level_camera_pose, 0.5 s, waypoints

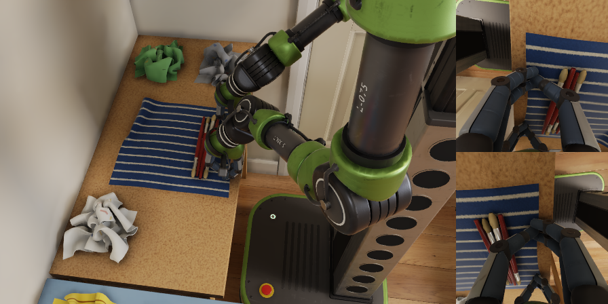R -12 922 727, 0 100 0, 99 0 -13, 0, tips 0 2 143, 12 6 145, -12 7 144. L -32 921 578, 0 100 0, -99 0 14, 0, tips 0 5 144, 12 1 145, -12 1 145. Base. Camera 1697, -2 82 57, 100 3 0
R497731432500600500599500487000t500500500i500500500m500500500 L492730395500600500401500514000t500500500i500500500m500500500 B500500500

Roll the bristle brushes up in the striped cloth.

R501723434486599502598514487065t500456504i500537502m500535502 L495723391487599501402486514068t500539502i500457502m500456501
